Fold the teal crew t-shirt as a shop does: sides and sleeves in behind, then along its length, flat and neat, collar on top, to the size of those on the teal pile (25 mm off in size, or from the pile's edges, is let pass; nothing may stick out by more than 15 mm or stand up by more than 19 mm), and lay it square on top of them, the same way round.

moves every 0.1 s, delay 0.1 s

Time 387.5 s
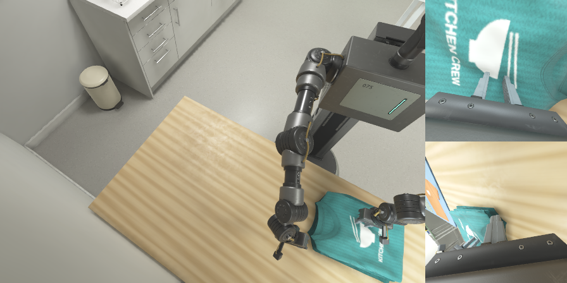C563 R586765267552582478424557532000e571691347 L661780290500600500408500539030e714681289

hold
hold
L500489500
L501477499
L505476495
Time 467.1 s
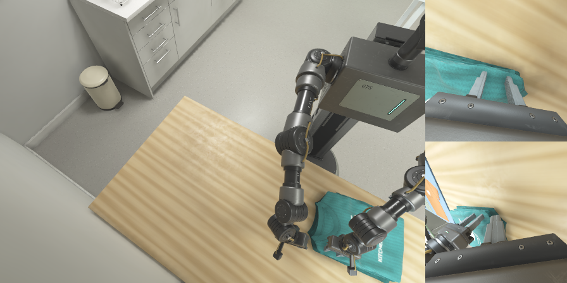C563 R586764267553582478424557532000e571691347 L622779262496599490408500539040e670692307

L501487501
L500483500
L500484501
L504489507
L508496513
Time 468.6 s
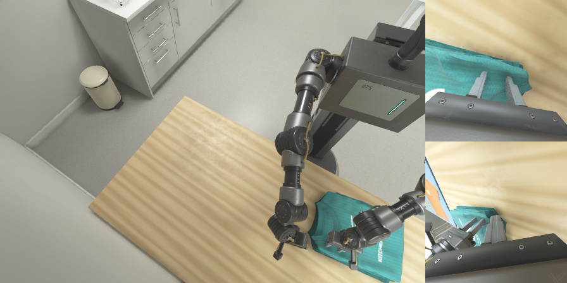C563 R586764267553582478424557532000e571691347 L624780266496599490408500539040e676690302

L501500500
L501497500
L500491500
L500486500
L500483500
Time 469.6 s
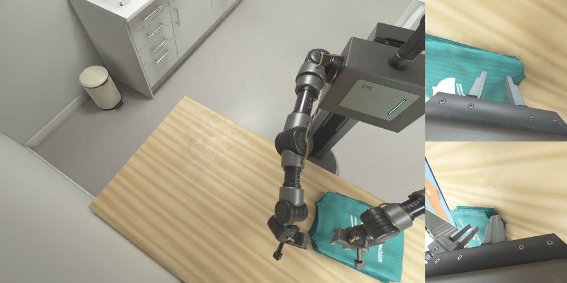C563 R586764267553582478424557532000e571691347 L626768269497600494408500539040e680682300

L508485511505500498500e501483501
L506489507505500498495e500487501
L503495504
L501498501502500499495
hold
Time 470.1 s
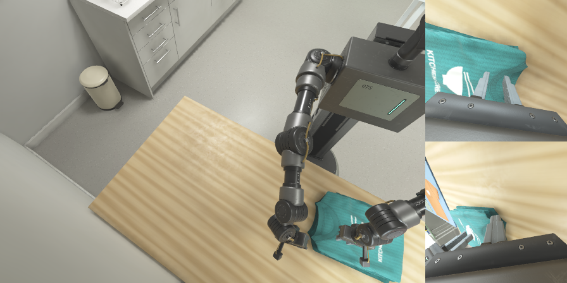C563 R586765267553582478424557532000e571692347 L629763272500600500408500539025e681677300

L500500500500500500495
hold
L500500501500500500495
hold
L500500500500500500495
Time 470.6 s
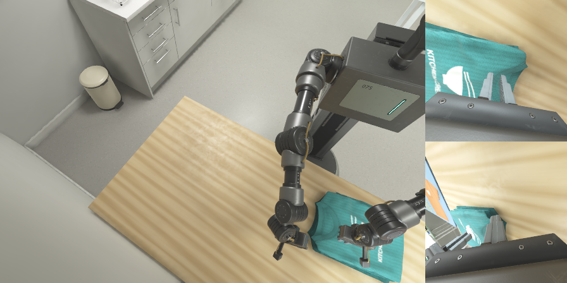C563 R586764267552582478424557532000e571691347 L629763272500600500408500539015e680677301

hold
L501500500500500500497
hold
L500500500500500500497
R499500502500500500506 L500500500
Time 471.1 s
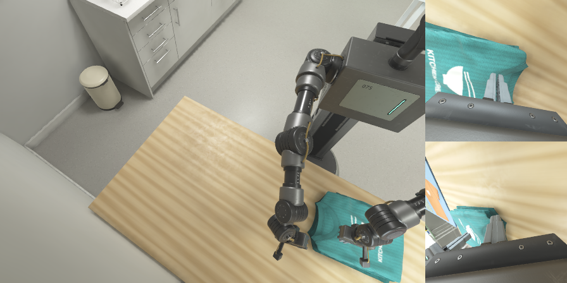C563 R586764267553582478424557532000e571691347 L629763272500600500408500539000e680677301

R498499507500500501500
R497497514501500502510
R495493523502500504500
R493491532502500505520
R491489539502500506500
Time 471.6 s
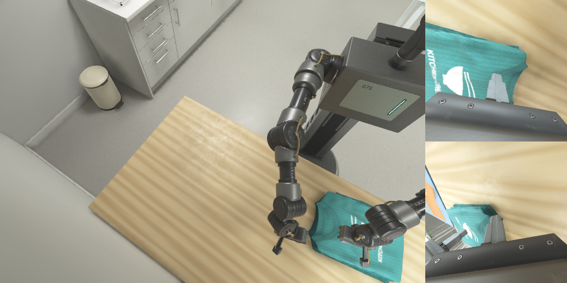C563 R584763273549584479422554533000e563687350 L629763272500600500408500539000e680677300

R490489545503500507528 L499499501
R490488547504499507500 L498500501
R490489548504499507510 L496500500
R490488548504500507500 L493500500
R489489549504500507510 L490500500499500500500
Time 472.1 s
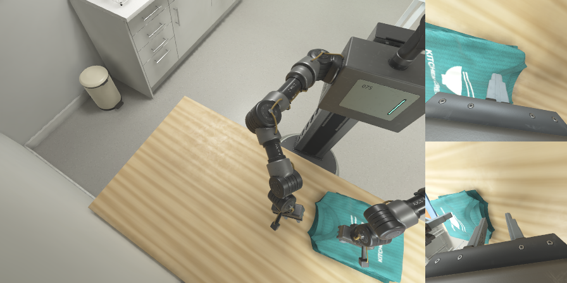C563 R579757297538591483416542535040e540676368 L627763272500600500408500539000e678677302

R489488549504500507500 L489500501
R489488549504499508511 L488500501
R490488548504500508500 L489500500499500501500
R490489548504500507510 L488500501
R489489547504500507500e486483526 L489500500499500501500
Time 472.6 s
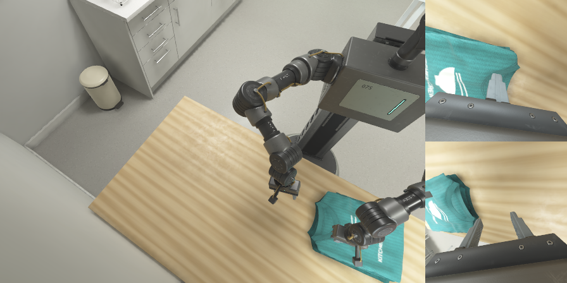C563 R574751320526596488412529537071e530669382 L622763272499600499408500539000e673679305

R490489546504500507506 L487500501
R491491540504500506500 L489500500498500500500
R493493533503500505503 L490501501
R495495523503500504500 L493500500
R497497515 L495501500
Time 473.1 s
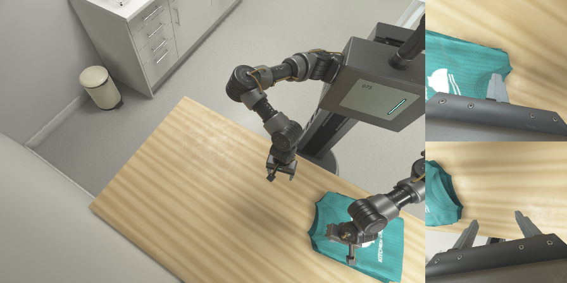C563 R570747337517598491409519538080e525664391 L617764273499600497408500539000e667680309

hold
hold
hold
L500499497499500501500
L498500493498500502500
L497501489497500502500
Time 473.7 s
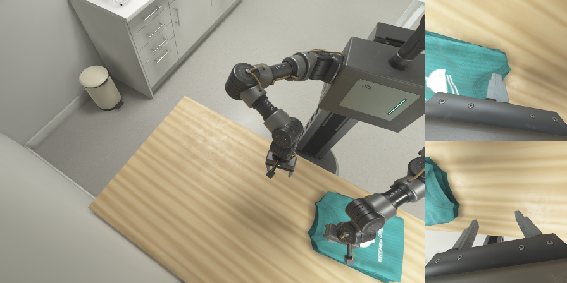C563 R570747340516598493409518538080e525663393 L616764272499600497408500539000e666680310

L495503485496500502500
L494504481495500502500
L493507478494500502500
L493509478494500503500
L493512479493500503500
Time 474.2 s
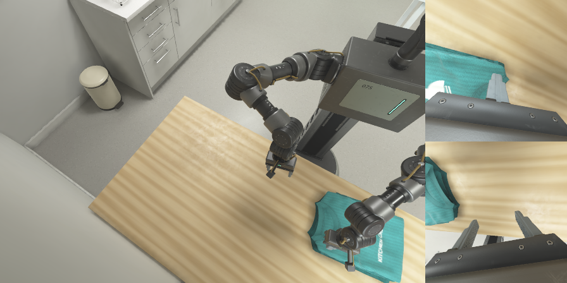C563 R570747340516598493409517538080e525663393 L613765265496599490408500539000e663684313

L494514479493500503500
L495517482493500502500
L496520486494500502500e501517503
L497523491495500502500e504513498
L500522495
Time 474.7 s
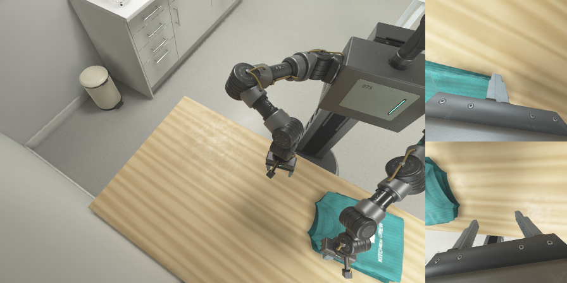C563 R570747340516598493409518538080e525663393 L611774256491597479408500539000e660694316

L501519498
L501513500
L500509502
hold
hold
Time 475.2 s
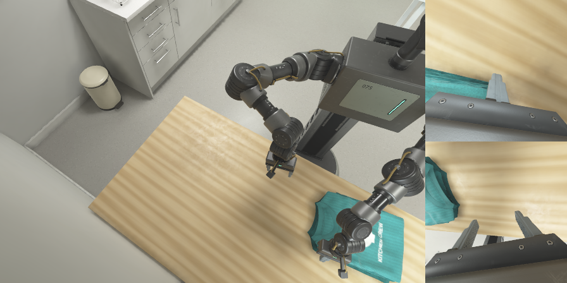C563 R570747340516598493409518538080e525663393 L611781255490597478408500539000e660699316

L501500500
hold
hold
hold
L501500502
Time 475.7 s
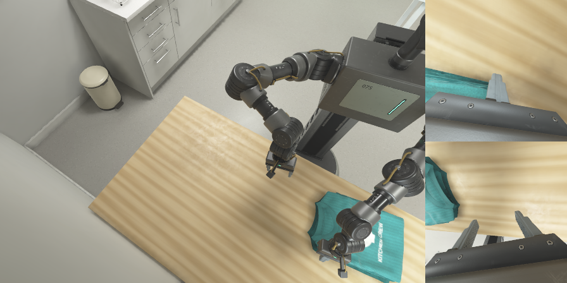C563 R570747339516598493409518538080e525663393 L611781255490597477408500539000e661698316

L502500504
L503500505
L503499505
L502499506
L502498506
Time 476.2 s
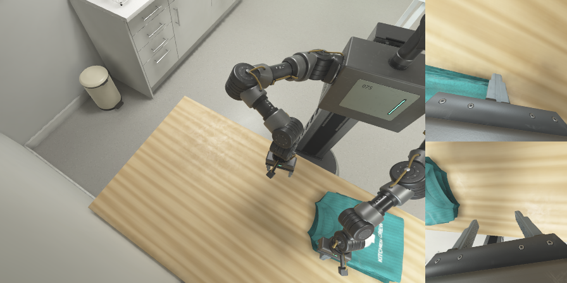C563 R570747339516598493409518538080e525663393 L612781257490597477408500539000e664695312

L502498506
L503498506
L503499506
L503499506
L502499505
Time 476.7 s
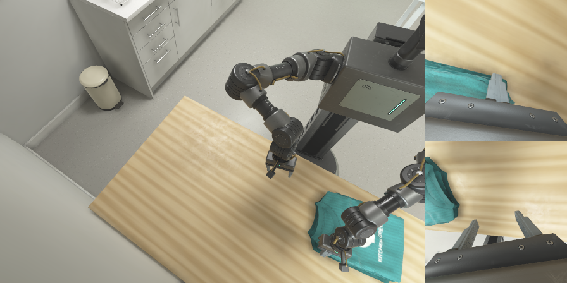C563 R570747339516598493409518538080e525663393 L613781260490597477408500539000e667692309

L502499504
hold
hold
hold
L499500498
L498500496
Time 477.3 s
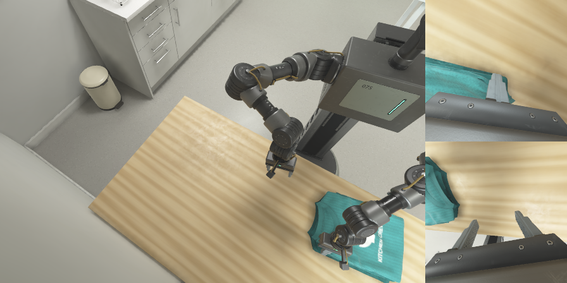C563 R570747339516598493409518538080e525663393 L613780261490597477408500539000e669690307

L497500493
L497500492
L497499490
L497496490
L498492491
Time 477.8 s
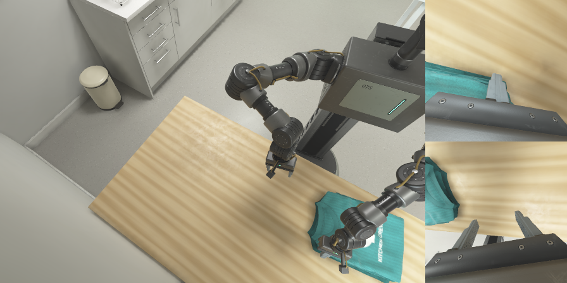C563 R570747339516598493409517538080e525663393 L612780258490597478408500539000e665693311

L499488494
L503484498501500500500
L506480502502500499500
L510477509504500498500
L513476517506500498500
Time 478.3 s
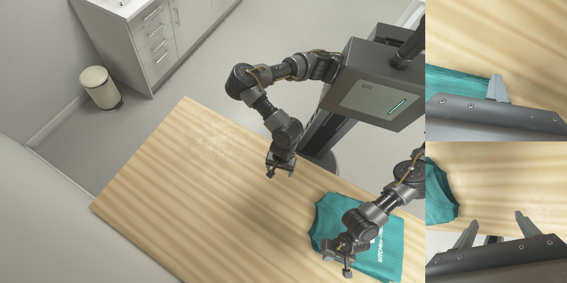C563 R570747339516598493409518538080e525663393 L613773256491597479408500539000e665688311

L516477525508500497500
L518480529509500496500
L518485530509500496500
L516489527508500497500
L512493521507500497500
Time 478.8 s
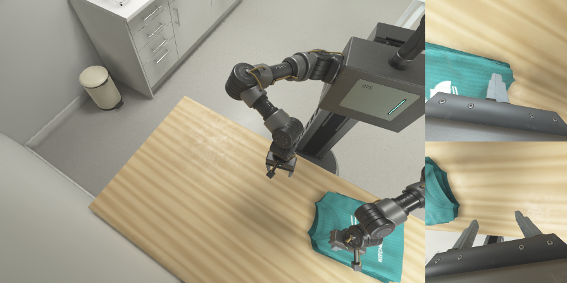C563 R570747340516598493409518538080e525663393 L620764268496600491408500539000e675677304

L509496514505500498500
L504499508
hold
hold
hold
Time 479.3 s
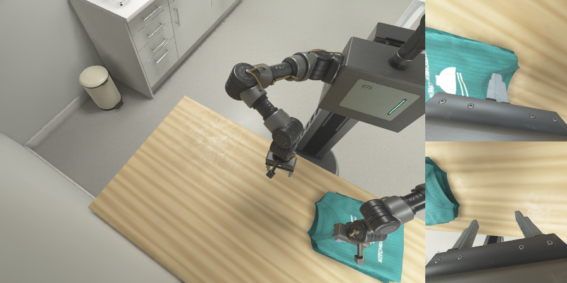C563 R570747340516598493409518538080e525663393 L623762273498600496408500539000e677675302

L509497500501500500500
L517495499
L526492497502500499500
R501499500 L529491497
L528491498502500499500
L523493499e522489492
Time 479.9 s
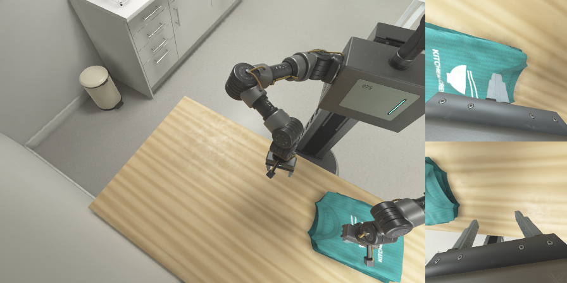C563 R570747339516598493409517538080e525663393 L633759272499600498408500539000e688671297

L514496499e511490497
L506498500501500500500e504495499
hold
hold
hold
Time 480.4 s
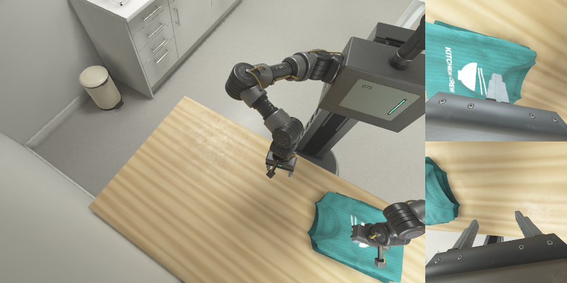C563 R570747340516598493409518538080e525663393 L638758272499600500408499539000e691669296

L505497501500500500514
L510494502500500500540
L516490503500500500540
L520487504500500500540
L523485505500500500540
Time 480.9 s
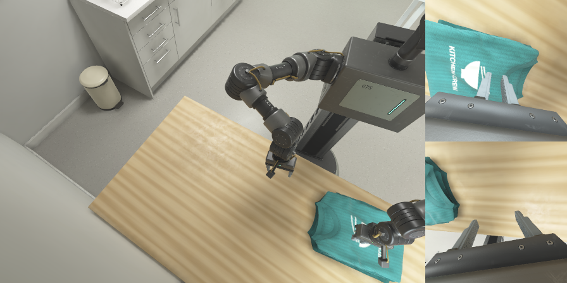C563 R570747340516598493409518538080e525663393 L642755272499600500408500539036e698666295

L524485504500500500540
L523486504500500500539e524484498
L522486505501500500538e521479501
L518488504
L514491503
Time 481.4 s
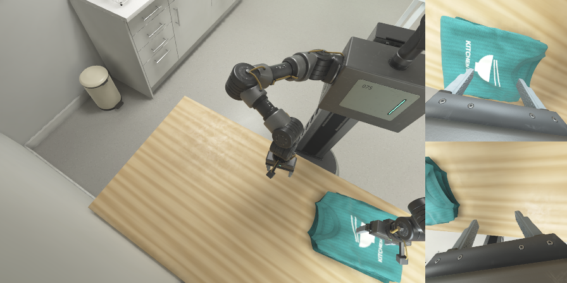C563 R570747339516598493409518538080e525663393 L653748274499600500408499539108e709658294

L508496502500500499500
hold
hold
hold
hold
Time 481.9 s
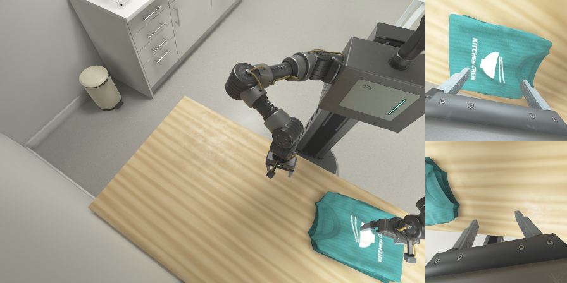C563 R570747339516598493409518538080e525663393 L655747275500600500408500539110e711657294

L504499505
L507499512
L512498521
L516497529
L518497533
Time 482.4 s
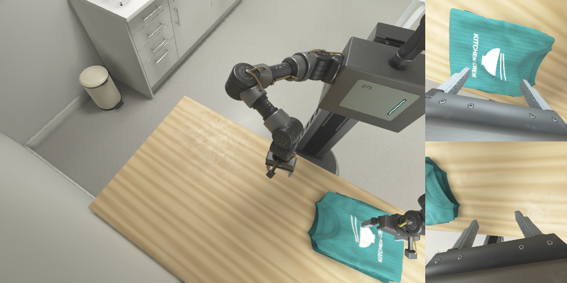C563 R570747339516598493409518538080e525663393 L658747279500600500408500539110e714657293

L519497535
L519497535
L519497535
L519497535e516494502
L518498533e513493502
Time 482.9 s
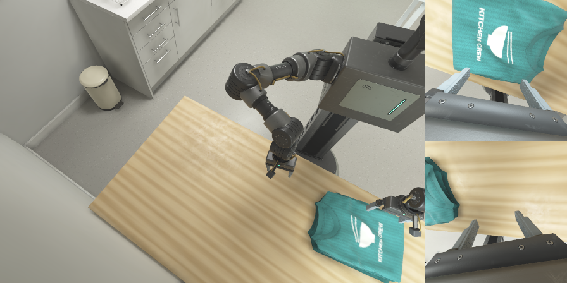C563 R570747339516598493409518538080e525663393 L668745297500600499408500539110e726655293

L514498527
L510498519
L505499509
L502500503
hold
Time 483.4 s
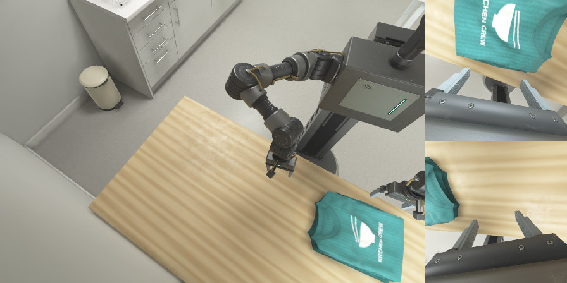C563 R570747340516598493409518538080e525663393 L673744307500600499408500539110e729653294

hold
L507499501
L515498502
L525497503
L530496504
L533496504
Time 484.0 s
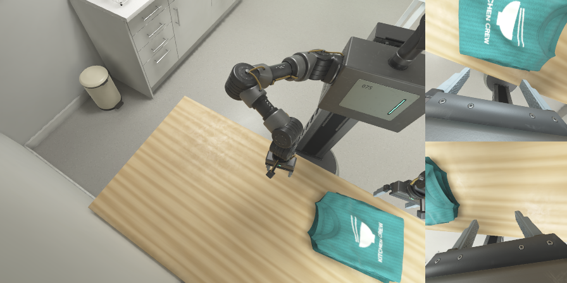C563 R570747340516598493409518538080e525663393 L680744307500600500408500539110e737653294

L532496504e533492508
L527497504e527487510
L521497503e520489509
L512498502e512495505
hold
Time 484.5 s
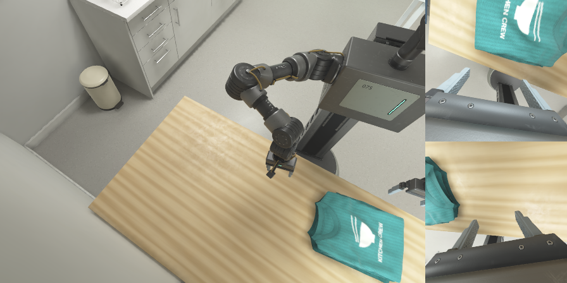C563 R570747340516598493409518538080e525663393 L692742309499600500408500539110e747650298

hold
hold
hold
L499502501500500500496
L497506502
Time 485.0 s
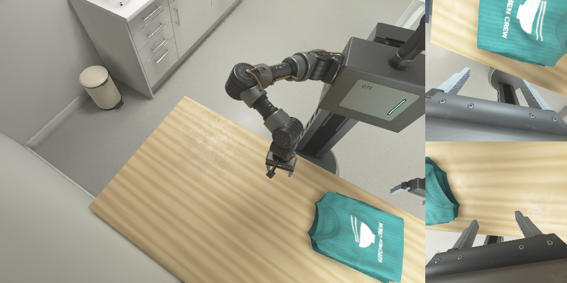C563 R570747340516598493409517538080e525663393 L693742309500600500408500539110e748649298

L493511504500500500495
L490516505500500500495
L487521507
L486525508500500500495
L485528508
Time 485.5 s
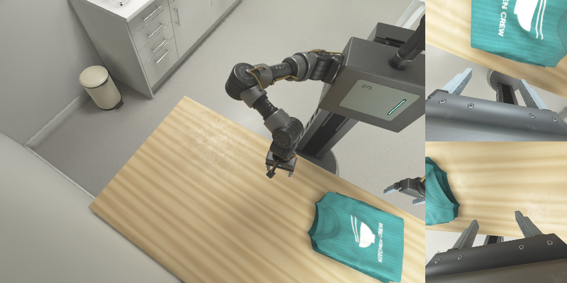C563 R570747340516598493409517538080e525663393 L689749311500600500408500539096e743653295

L486530508500500500495
L487530507
L487531507500500500495e476522492
L488531507e478523493
L489532506500500501495e480525495
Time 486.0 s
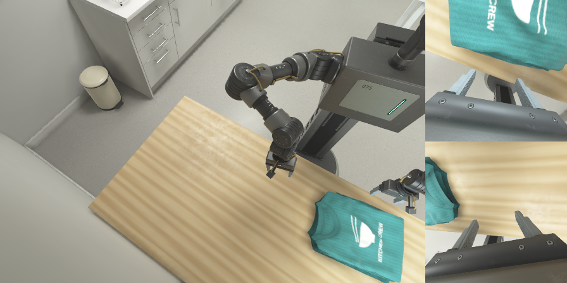C563 R570747339516598493409517538080e525663393 L682765315500600500408500539086e728666290

L490532505
L491531504500500500495
L493527501
L496522499499500500495
L498516498
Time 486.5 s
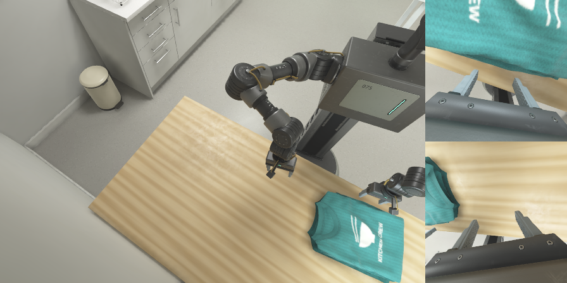C563 R570747339516598493409517538080e525663393 L678778317501600501408500539071e722676288

L499510498500500501495
L499505498
L500502499500500500495
L500500500
L500499500500500500495
